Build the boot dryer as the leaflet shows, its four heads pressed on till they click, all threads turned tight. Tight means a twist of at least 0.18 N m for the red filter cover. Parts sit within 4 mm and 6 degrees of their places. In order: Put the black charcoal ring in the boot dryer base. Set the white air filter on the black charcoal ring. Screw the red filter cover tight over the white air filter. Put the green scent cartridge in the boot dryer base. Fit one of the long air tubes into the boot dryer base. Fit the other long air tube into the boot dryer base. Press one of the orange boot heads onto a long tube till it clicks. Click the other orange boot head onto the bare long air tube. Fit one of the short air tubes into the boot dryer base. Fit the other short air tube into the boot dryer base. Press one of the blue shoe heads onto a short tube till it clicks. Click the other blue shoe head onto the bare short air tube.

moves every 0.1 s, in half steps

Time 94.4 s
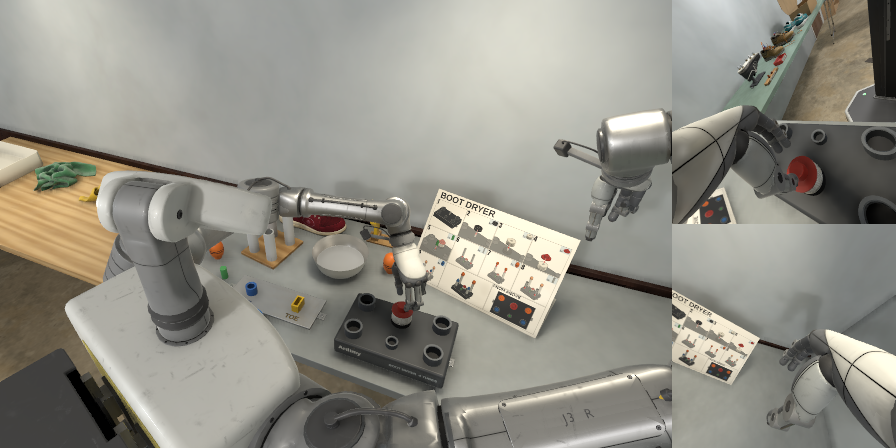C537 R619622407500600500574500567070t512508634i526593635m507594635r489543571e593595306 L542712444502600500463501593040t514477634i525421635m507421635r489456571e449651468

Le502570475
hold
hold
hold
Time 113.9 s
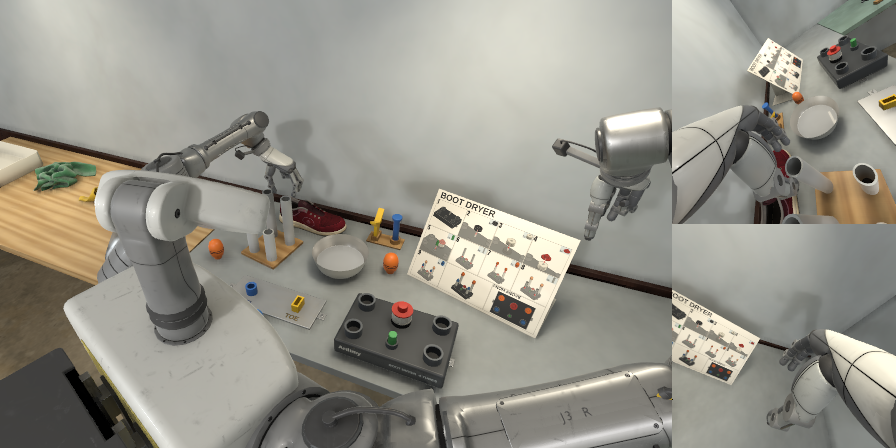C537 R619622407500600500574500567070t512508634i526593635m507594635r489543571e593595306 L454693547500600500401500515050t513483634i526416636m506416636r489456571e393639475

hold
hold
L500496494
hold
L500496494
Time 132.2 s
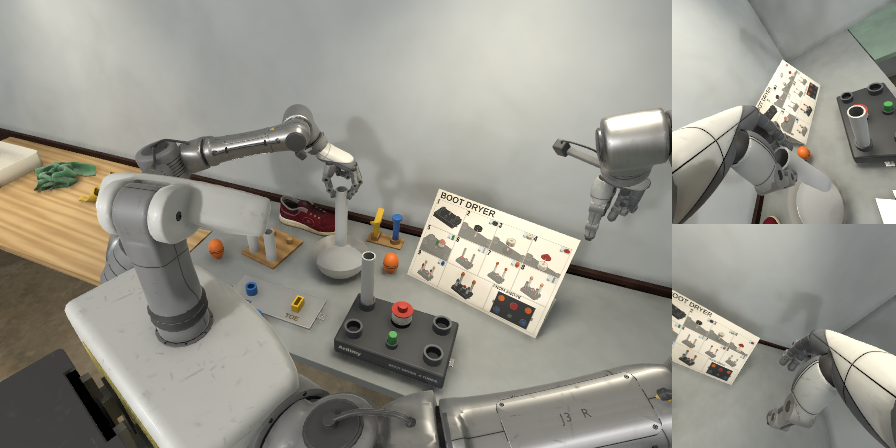C537 R619622407500600500574500567070t512508634i526593635m507594635r489543571e593595306 L504666498500600500400500494027t515472634i526429636m507427635r489454560e394630476

L580500425t502476493
L581502426t501476493
L581502426t501476493
L578504425t501476493
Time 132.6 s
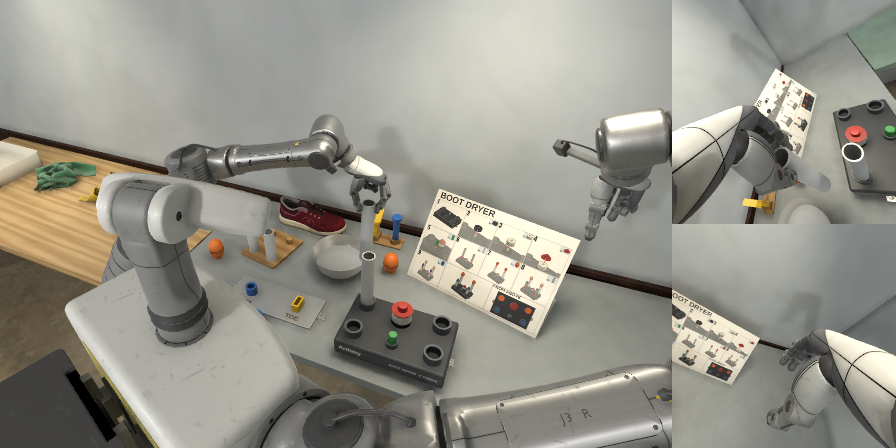C537 R619622407500600500574500567070t512508634i526593635m507594635r489543571e593595306 L522666482499600500400499494027t515472634i526429636m507427635r489454560e410634478

L578504425t501476493
L576506425t501476493
L576508424t501476493
L576510425t501476493
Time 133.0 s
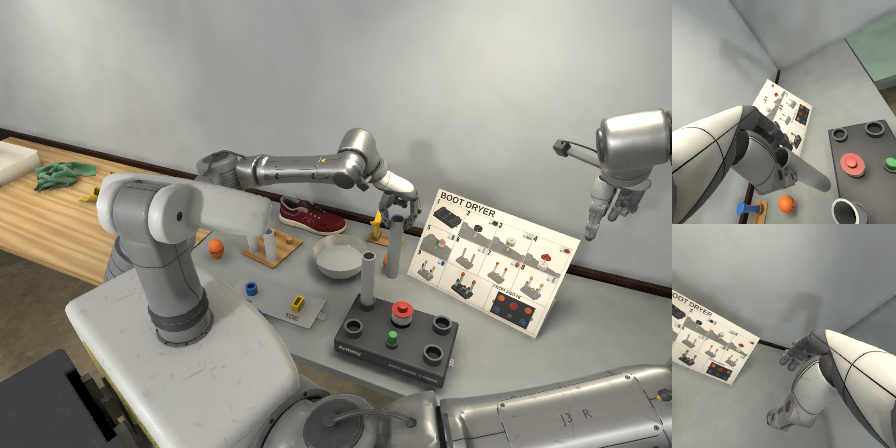C537 R619622407500600500574500567070t512508634i526593635m507594635r489543571e593595306 L539668466499600500400499494027t515472634i526429636m507427635r489454560e429638476

L576514425t501476493e588512480
L574516426t501476493
L573524428t501476493
L570530431t501476493
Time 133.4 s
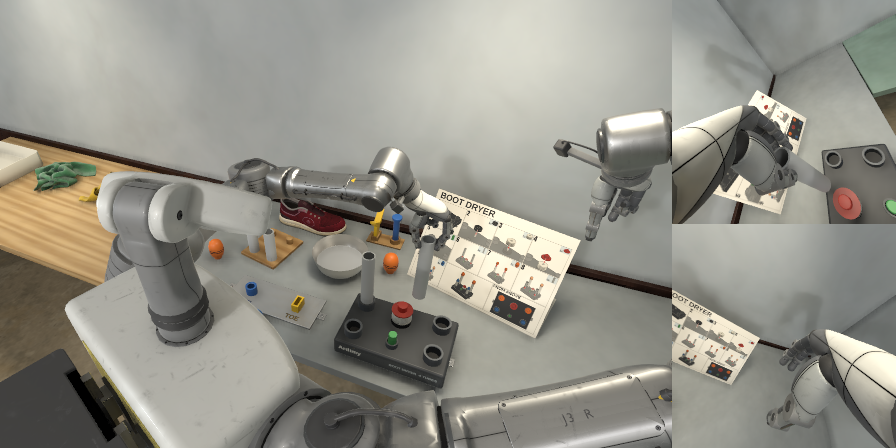C537 R619622407500600500574500567070t512508634i526593635m507594635r489543571e593595306 L556673450499600500400499494027t515472634i526429636m507427635r489454560e447641471

L558534442t501476493
L544534454t501476493
L529530468t501476493
L516524482t501476493
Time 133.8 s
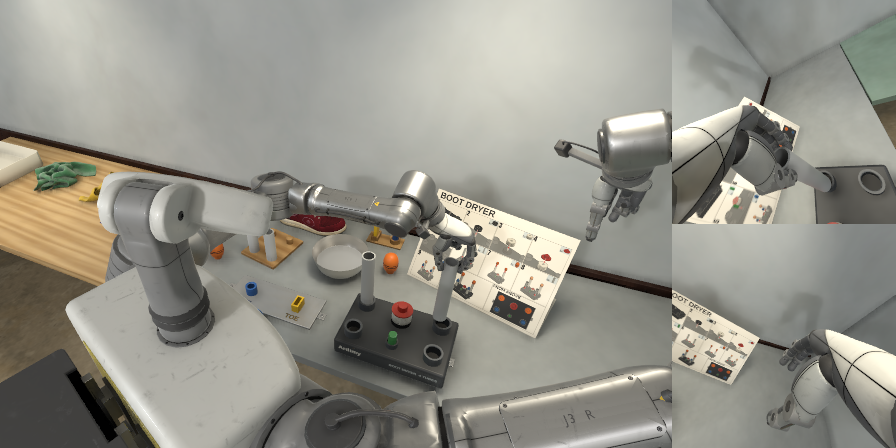C537 R620623407500600500574500567070t512508634i526593635m507594635r489543571e593595306 L568680440499600500400499494027t515472634i526429636m507427635r489454560e459646465

L506514490t501476493i498513496
Lt501476493
Lt501476493
Lt501476493
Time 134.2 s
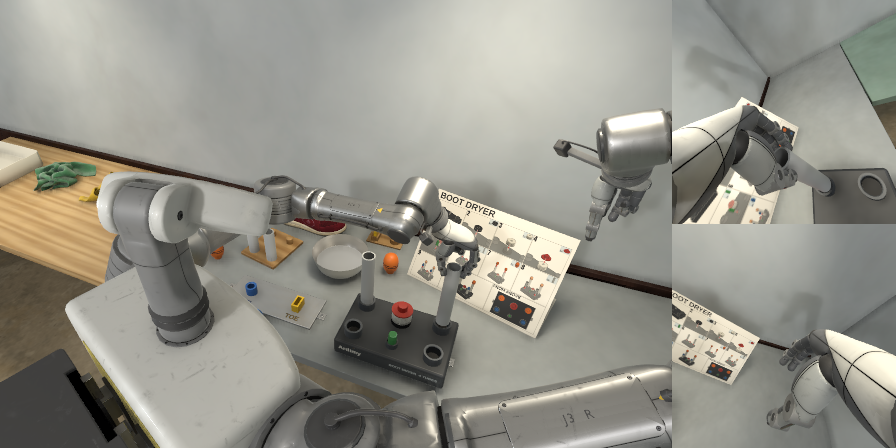C537 R619622407500600500574500567070t512508634i526593635m507594635r489543571e593595306 L569682438500600500400500494027t515472634i526429636m507427635r489454560e460647464

Lt501476493
Lt501476493
Lt501476493
Lt501476493
L496498501t501476493
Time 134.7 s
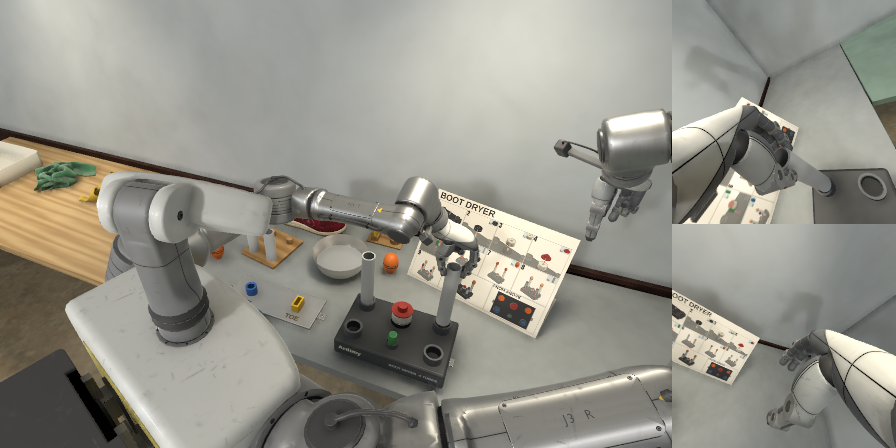C537 R619622407500600500574500567070t512508634i526593635m507594635r489543571e593595306 L569682438500600500400500494027t515472634i526429636m507427635r489454560e460647464

L493498506t501476493
Lt501476493
Lt501476493
Lt501476493
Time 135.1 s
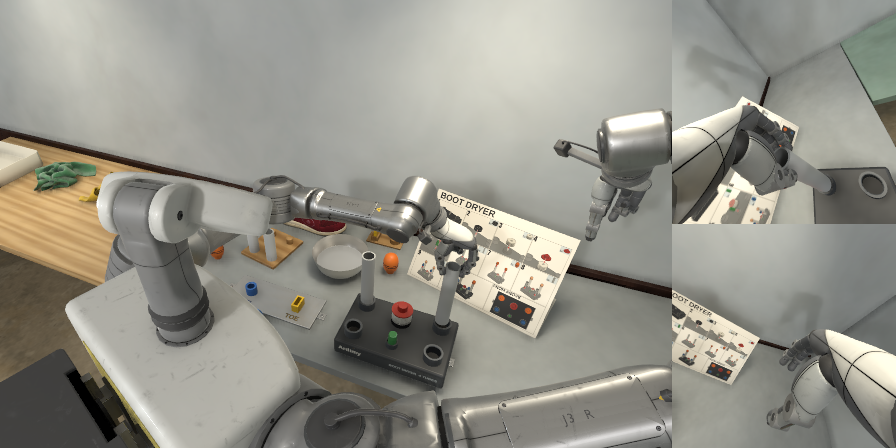C537 R619622407500600500574500567070t512508634i526593635m507594635r489543571e593595306 L568682439500600500400500494027t515472634i526429636m507427635r489454560e459647465

Lt500476493
Lt500476493
L497500497501500498500t500476493
L497504495503500495500t500476493
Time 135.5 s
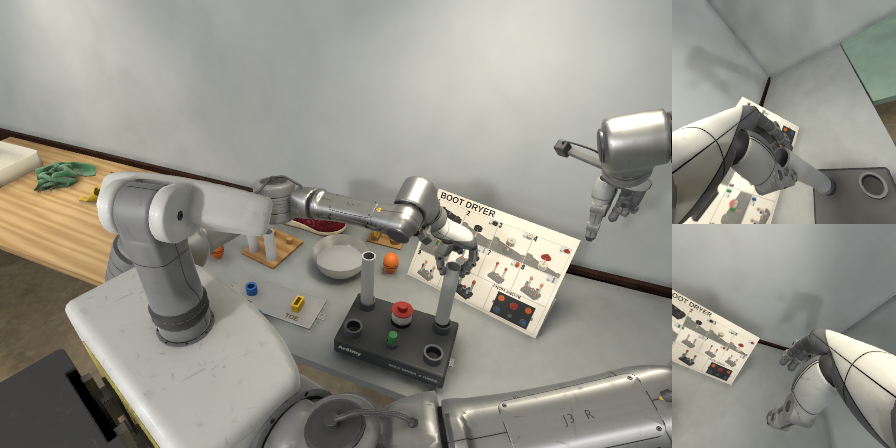C537 R619622407500600500574500567070t512508634i526593635m507594635r489543571e593595306 L568682439500600501400500494027t515472634i526429636m507427635r489454560e459648465

L497506495503500497500t500476493
L498508499t500476493
L498512499t500476493
L498514499t500476493
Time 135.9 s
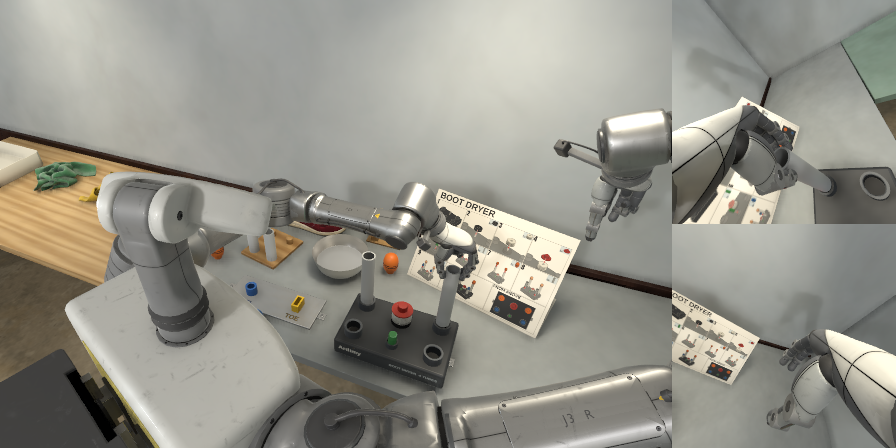C537 R619622407500600500574500567070t512508634i526593635m507594635r489543571e593595306 L568685438501600502400501494027t515472634i526429636m507427635r489454560e459649464

L498516499t500476493
L496518499t500476493
L496518499t500476493
L496516501t500476493
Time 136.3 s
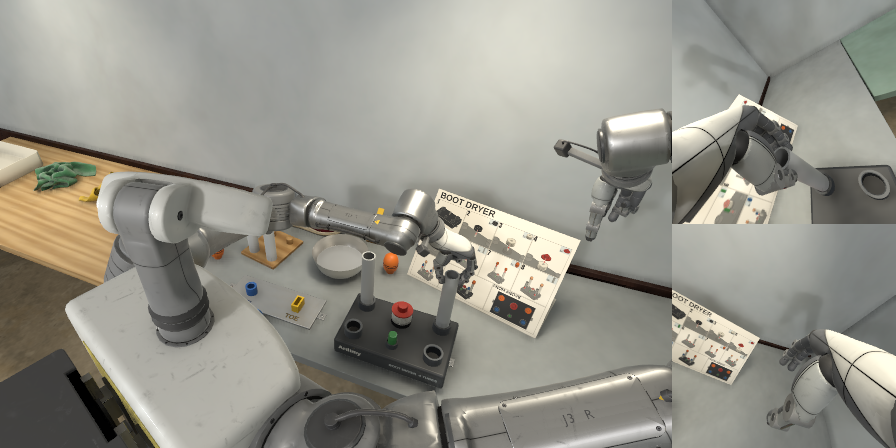C537 R619622407500600500574500567070t512508634i526593635m507594635r489543571e593595306 L568689438501600502400501494027t515472634i526429636m507427635r489454560e459652464

L498512500t500476493
L498510499t500476493
L496506499t500476493
Lt500476493
